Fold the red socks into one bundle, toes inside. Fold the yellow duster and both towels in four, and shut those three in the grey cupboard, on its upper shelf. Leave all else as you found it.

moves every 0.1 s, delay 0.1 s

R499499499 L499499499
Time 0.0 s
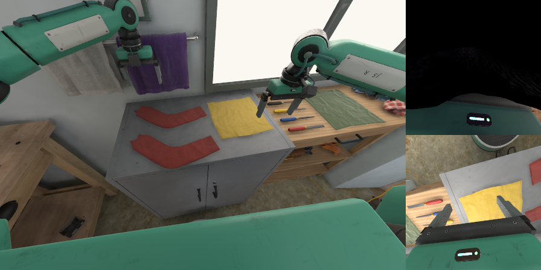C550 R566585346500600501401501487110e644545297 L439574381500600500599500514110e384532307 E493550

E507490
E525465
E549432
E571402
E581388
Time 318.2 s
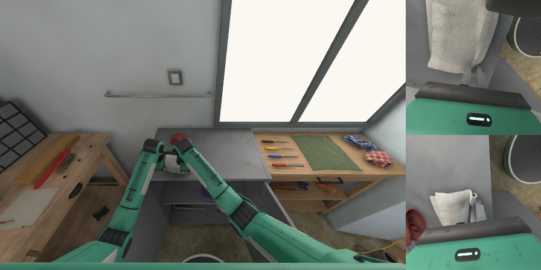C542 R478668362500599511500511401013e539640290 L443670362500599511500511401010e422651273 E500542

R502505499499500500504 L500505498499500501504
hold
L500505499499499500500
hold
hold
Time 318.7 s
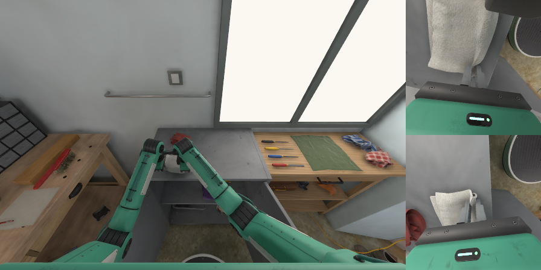C542 R478668362499599511500511401012e538640289 L443670362500599511500511401010e422651273 E500542

R502496500503500499500 L500496499502500500500
R502485502506500499500 L500486500506500500500
R503474503509501499504 L500474500509500500504
R503463502512501500504 L500462500512500500500e498500499
R503459499513500500500 L501458499513500500504e499499500
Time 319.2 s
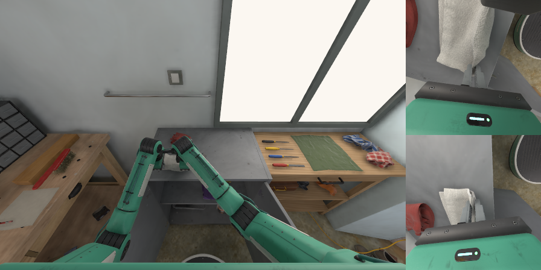C542 R479660362500598521500521402010e540640288 L443662361500598521500521402008e421651270 E500542

R504460498513499500500 L502459498512500501500e499499501
R505465496511500500500 L502464495511500501500
R505471492509500500500 L503471492510500500500
R504478490508500500500 L503478490508500500500
R504485490506500500500 L502484490505499500500
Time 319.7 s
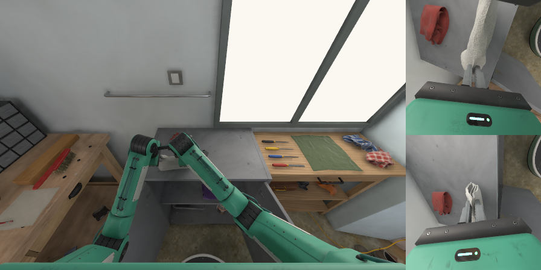C542 R480642360499592540500540408009e543640290 L444643360500591541500541409007e420652269 E500542

R503492493 L502492493
L501498497501500500500
hold
hold
hold
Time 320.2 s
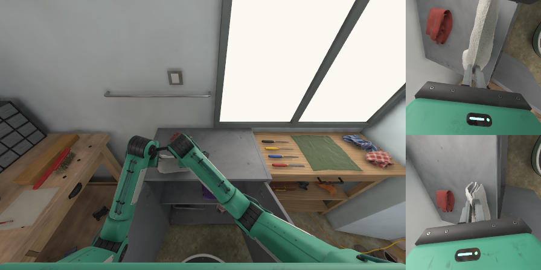C542 R481639358499590543500543410009e545641289 L444640358500590544500544410007e419652268 E500542

hold
hold
hold
hold
hold
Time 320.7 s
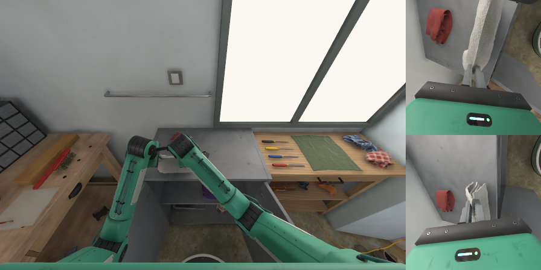C542 R481639358499590543500543410009e545641289 L444640358500590544500544410007e419652268 E500542

hold
hold
hold
hold
hold
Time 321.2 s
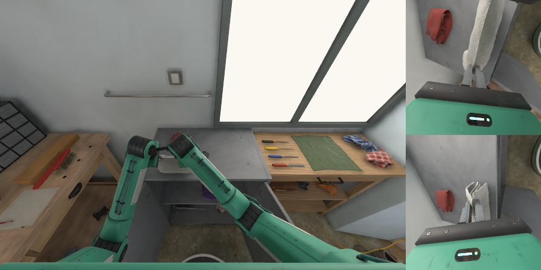C542 R481639358499590543500543410009e545641289 L444640358500590544500544410007e419652268 E500542

hold
hold
hold
hold
hold
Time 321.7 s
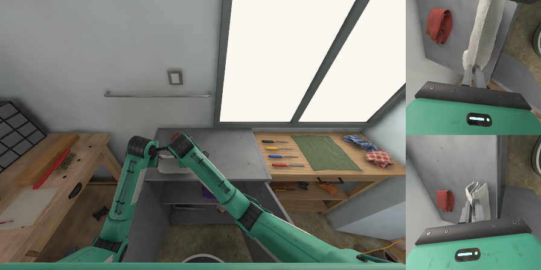C542 R481639358499590543500543410009e545641289 L444640358500590544500544410007e419652268 E500542

hold
R503498489502500499500 L503498490502500500500
R505497478503500499500 L505497479503500500500
R508497468504500500500 L507496467504500501500
R509497461505500500500 L509496460505500501500e500509467
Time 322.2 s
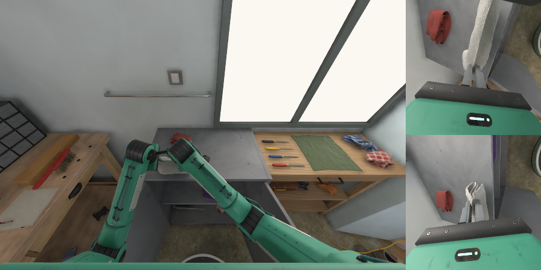C542 R482639352500589546500546411009e546643287 L446640352500589546500546411007e419653264 E500542

R510498459506500500500 L509498458505500500500e500509462
R510500460506501500500 L509501460505500500500e498508460
R509505464505500500500 L508505464505500500500
R509509469504500500500 L507509469505500500500
R507509476503500500500 L506509476504500500500
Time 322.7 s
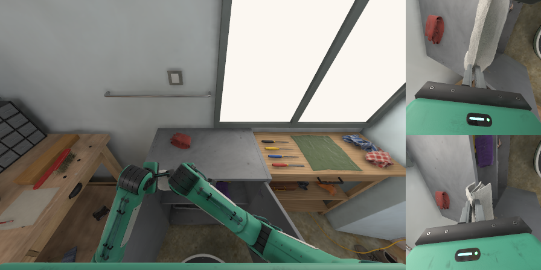C542 R486640332499584555500555416009e554650276 L450641332500584555500555416007e418658244 E500542

R505507482502500499500e508507485 L505507483
R504505491 L503504491501500501500
R502501497501500500504
L500500499
hold
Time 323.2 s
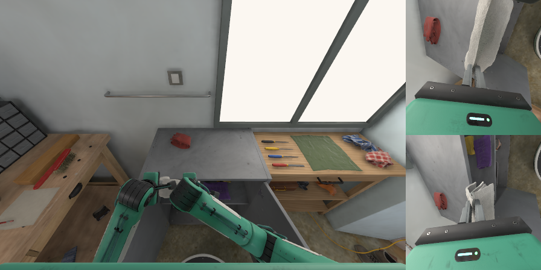C542 R488643326500582557500557418009e558653270 L452644326500582557500557418007e416658232 E500542

hold
hold
hold
Le513503496
Le526505492
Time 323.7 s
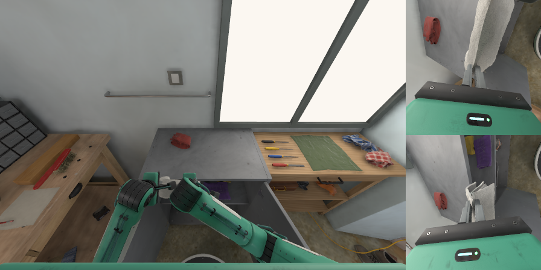C542 R488643326500582557500557418009e558653270 L452644325500582557500557418007e416658232 E500542

R501499499 L500499500501499500500e529505491
Le519503494
hold
hold
hold
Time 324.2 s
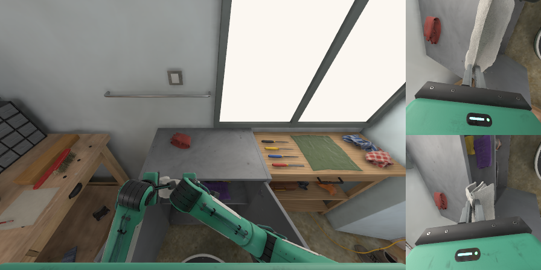C542 R488643326500582557500557418009e558653270 L451644326500582558500558418007e426659228 E500542

hold
hold
hold
hold
hold
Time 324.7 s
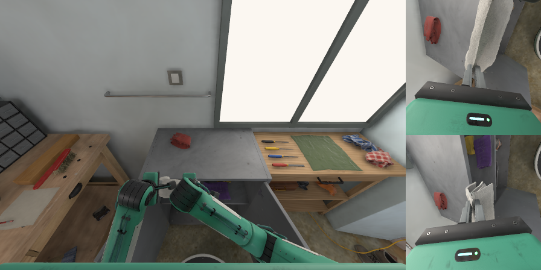C542 R488643326500582557500557418009e558653270 L451644326500582558500558418007e426659228 E500542

hold
hold
hold
hold
hold
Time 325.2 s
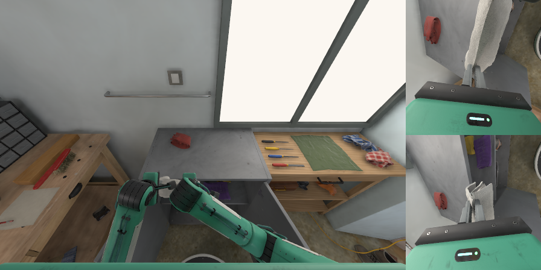C542 R488643326500582557500557418009e558653270 L451644326500582558500558418007e426659228 E500542

hold
hold
hold
hold
R501502500 L500502499
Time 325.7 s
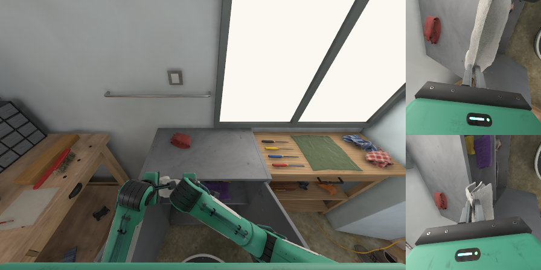C542 R488643326500582557500557418009e558653270 L451644326500582558500558418007e426659228 E500542

R501505500e500505501 L500505499e500506501
R501508499e499510502 L500508499e501511503
R501511499e499514502 L500512499e500515504
R501515500e499516501 L500515500e499516502
R501518500e499519501 L500518499e500519502
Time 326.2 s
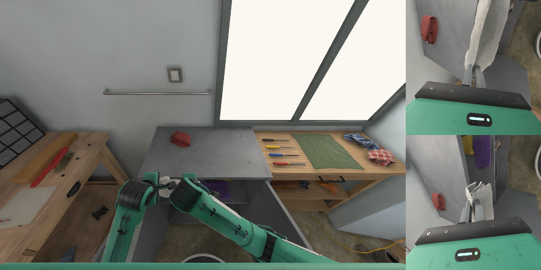C542 R488643326500582557500557418009e558652270 L451644325500582558500558418007e426658228 E500542

R501521499e500521501 L500520499e500521501
R501523499e501522500 L500523499e499521499
R501526499e502522498 L500526499e497521497
R501525500e502522499 L500525499e498521498
R501521500e500521501 L500521499e500521501
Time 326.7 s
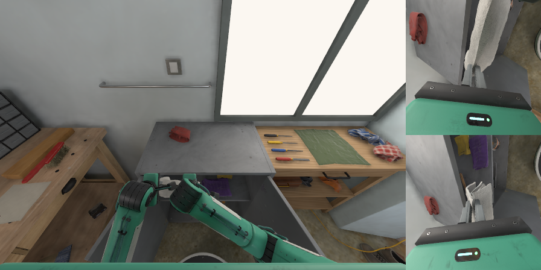C542 R488644326500582557500557418009e559652269 L451645325500582558500558418007e426658227 E500542

R501520500e500520501 L500520500e500521502
R501520499e500520501 L500520500e499521501
R501518499e499520502 L500519499e499521502
R501518499e499520502 L500519499e500521502
R501520500e500520501 L500520499e499521501
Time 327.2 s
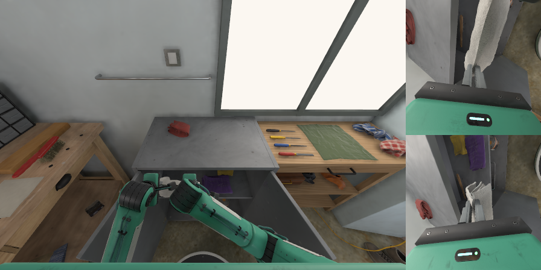C542 R488644326500582557500557418009e559652269 L451645326500582558500558418007e426658227 E500542

R501520500e500520501 L501520499e499521502
R501520500e500521501 L501520499e499521502
R501521500e500521500 L500521500e500521501
R501520499e500521500 L500520500e500521501
R501519499e500520501 L500519499e500521502
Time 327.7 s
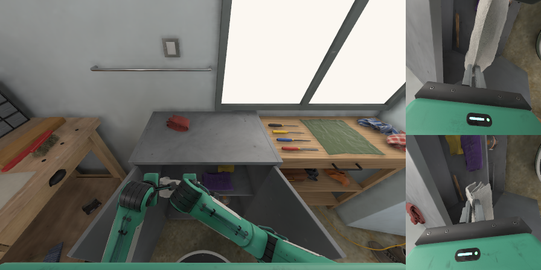C542 R488644326500582557500557418009e559652269 L452646326500582558500558418007e426658227 E500542

R501520499e500520501 L500520499e499521501
R501520499e500520501 L500520499e500521501
R501521499e500521500 L500521499e500521500
R501520500e500521501 L500520499e500521501
R501520500e500521501 L500521499e499521501
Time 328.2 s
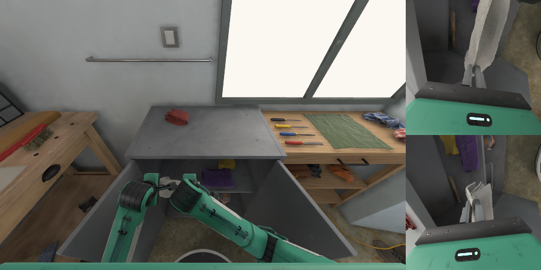C542 R488645326500582557500557418009e559652269 L452646326500582558500558418007e426658227 E500542

R501519499e499521501 L500520499e500521502
R501520499e500521501 L500520499e500521502
R501521499e500521501 L500520499e500521501
R501521500e500521500 L500521500e500521501
R501520500e500521500 L500520500e500521501
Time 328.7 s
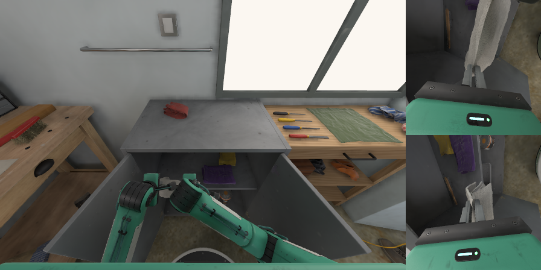C542 R488644326500582557500557418009e559652269 L452645326500582558500558418007e425658227 E500542

R501520499e500521501 L500520499e500521501
R501519499e500521501 L500519499e500521502
R501520499e500520501 L500520499e500521501
R501520500e500521501 L500520499e500521501
R501520500e500521501 L500520499e500522501
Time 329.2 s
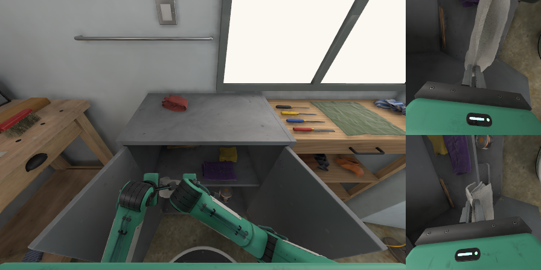C542 R488644326500582557500557418009e559654269 L452645326500582558500558418007e425659227 E500542

R501520499e499521501 L500520500e500521502
R501520499e500521500 L500520500e500521501
R501521499e500521500 L500521499e500521500
R501520500e499521501 L500519499e500521501
R501517499e498520502 L500517500e501521504
